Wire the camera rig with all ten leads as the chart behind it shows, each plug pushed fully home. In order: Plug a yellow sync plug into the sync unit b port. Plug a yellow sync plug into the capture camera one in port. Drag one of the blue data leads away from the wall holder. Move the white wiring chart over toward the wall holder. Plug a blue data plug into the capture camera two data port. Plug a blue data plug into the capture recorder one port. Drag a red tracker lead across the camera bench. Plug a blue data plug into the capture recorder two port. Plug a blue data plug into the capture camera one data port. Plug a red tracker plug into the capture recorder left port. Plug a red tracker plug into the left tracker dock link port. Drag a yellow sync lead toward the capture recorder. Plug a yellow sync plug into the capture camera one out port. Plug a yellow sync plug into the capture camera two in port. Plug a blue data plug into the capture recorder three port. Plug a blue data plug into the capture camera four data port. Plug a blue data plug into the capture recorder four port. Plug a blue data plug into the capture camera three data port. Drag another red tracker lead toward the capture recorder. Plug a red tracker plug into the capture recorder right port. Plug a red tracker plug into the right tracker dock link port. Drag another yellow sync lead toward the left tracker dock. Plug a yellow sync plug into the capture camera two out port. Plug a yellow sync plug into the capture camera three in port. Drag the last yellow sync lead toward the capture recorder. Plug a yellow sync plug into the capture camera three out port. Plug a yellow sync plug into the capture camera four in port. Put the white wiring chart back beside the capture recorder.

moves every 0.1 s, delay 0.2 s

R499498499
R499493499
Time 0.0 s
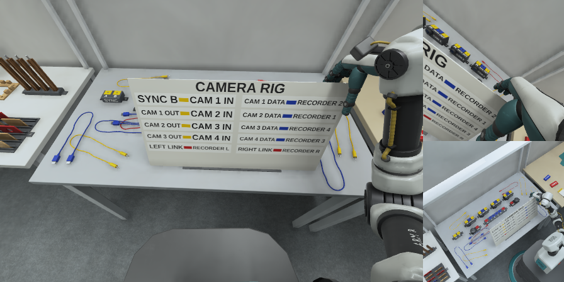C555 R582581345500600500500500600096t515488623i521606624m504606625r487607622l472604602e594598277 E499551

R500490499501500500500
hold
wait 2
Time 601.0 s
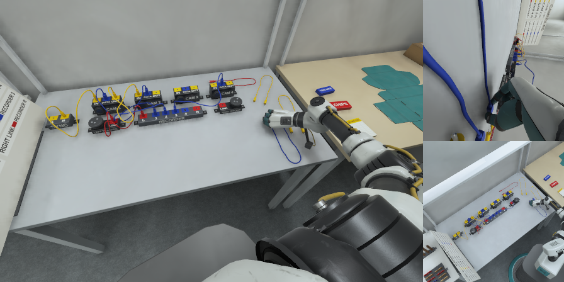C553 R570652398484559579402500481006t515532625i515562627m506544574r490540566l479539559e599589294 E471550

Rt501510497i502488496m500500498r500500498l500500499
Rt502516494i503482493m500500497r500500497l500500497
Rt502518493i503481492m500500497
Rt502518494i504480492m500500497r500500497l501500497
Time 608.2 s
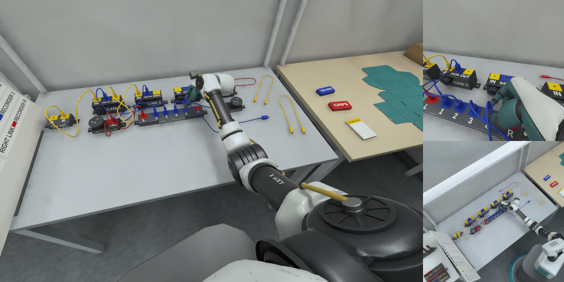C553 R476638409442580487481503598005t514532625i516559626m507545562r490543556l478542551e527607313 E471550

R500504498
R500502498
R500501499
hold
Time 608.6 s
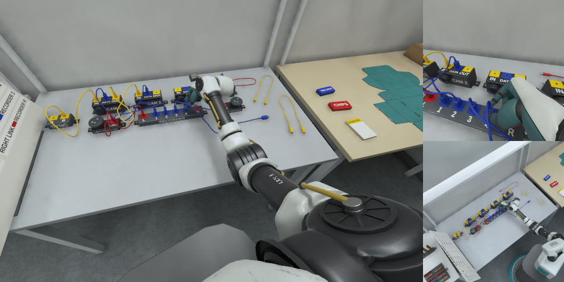C553 R476641409442580487481503598005t514532625i516559626m507545562r490543556l478542551e527608313 E471550

Rt502519494i503481493
R499500498t502522493i504478491
Rt503525491i505476489
Rt503527490i505473488
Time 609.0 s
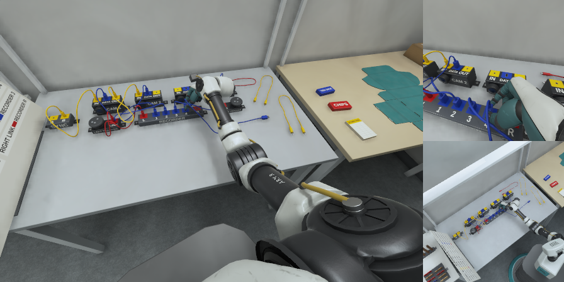C553 R477641409442580487481503598005t515532625i516559626m507545562r490543556l478542551e527607313 E471550

Rt504530488i506471486
Rt504531487i506470485
R500501498t504532486i506469484
R500504498
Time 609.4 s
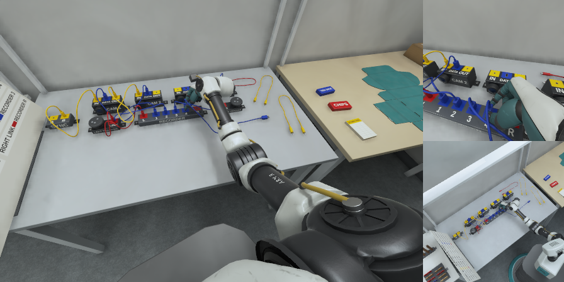C553 R476641409442580487481503598004t515532625i516558626m507545562r490543556l478542551e527607313 E471550

R500506498
R500507497
R500507497
R500508497
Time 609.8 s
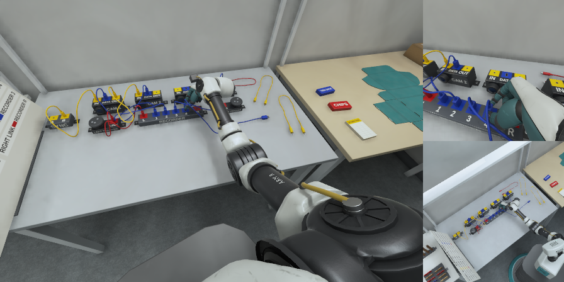C553 R476642410442580487481502598004t515533625i516558626m507545562r490543556l478542551e527607313 E471550

R499508497
R499507497
hold
hold
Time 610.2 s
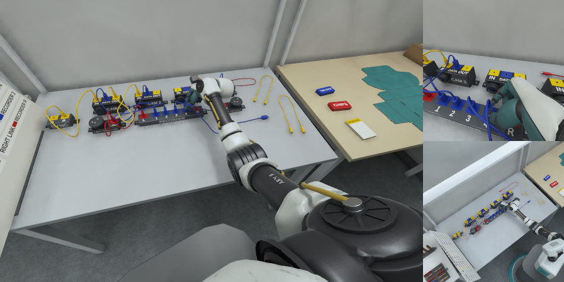C553 R477642410441580487481502598004t516533625i516558626m507545562r490543556l478542551e527607314 E471550

R499509497t503534484i506466482
R500512496t503535484
R500512496i507465481
R500513496
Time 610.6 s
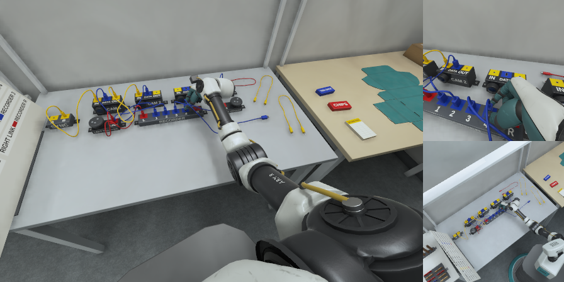C553 R476642410441580488481502598004t517533625i516558626m507545562r490543556l478542551e527607314 E471550

hold
hold
hold
R500506498i507466482
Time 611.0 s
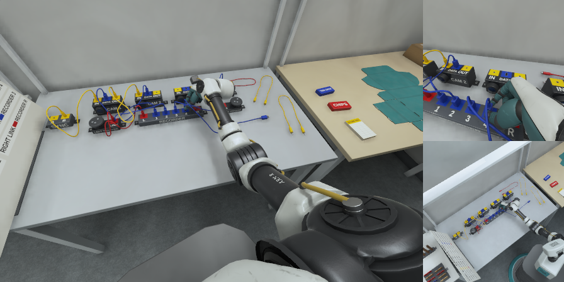C553 R476643411441580488481501598004t517533625i516558626m507545562r490543556l478542551e527607314 E471550

R500500500t501526489i505475488m500500502r500499502l500499501
R500499500t499507497i501494496m500499507r500499503l501498505
R500499499500500498500t498494499i500508499m500500507r500498508l501498507
R499495498502500494500t498493500i499510500m500499508r500498507l501499506
R497490497503500490500t498493500i499510500
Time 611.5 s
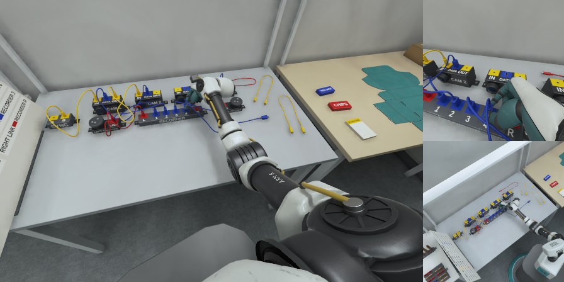C553 R477642410442580486481503598005t517532624i516559625m507544567r490542559l478540554e527607314 E471550

R496486496504500487500i499505500m499499504r500500502l500500502
R496486496504500486500t500499500i500501500r500500502
R496487496505500486500m500500501
R496488497504500487500i500499500
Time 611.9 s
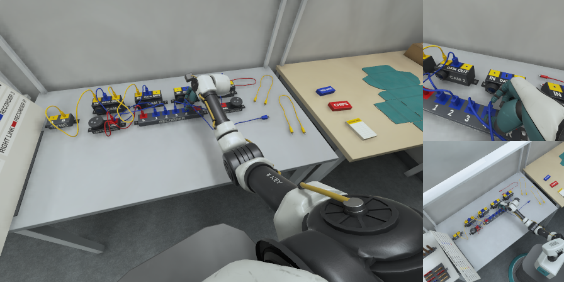C553 R477640409453588489481502598017t515525624i515569625m506543574r490541565l479539559e522607312 E471550

R497492497503500491500t500501500
R499495498
hold
hold
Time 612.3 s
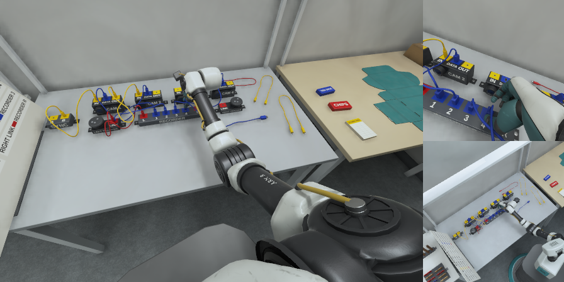C553 R476637409466594494481500598016t515526624i515569625m507543574r490540566l479539559e518606312 E471550

hold
hold
hold
hold
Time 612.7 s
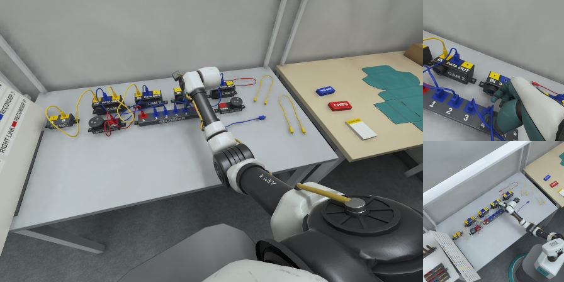C553 R476637409466594494481500598015t515526624i515569625m507543574r490540566l479539559e518606311 E471550

hold
hold
hold
hold
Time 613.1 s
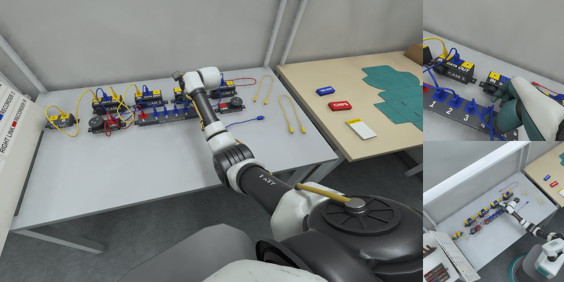C553 R476637409466594494481500598015t515526624i515569625m507543574r490540566l479539559e518606312 E471550

hold
hold
hold
hold
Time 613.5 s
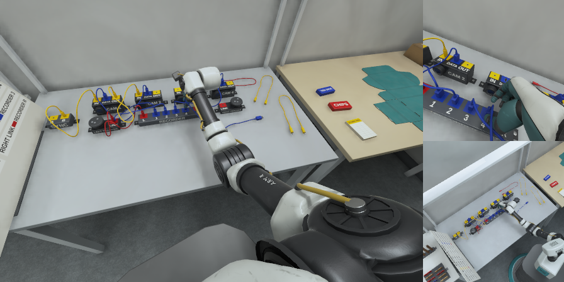C553 R476637409466594494481500598015t515526624i515569625m507543574r490540566l479539559e518606312 E471550

hold
Rt500504500i500496500
R500498498
Rt500504500i500496500
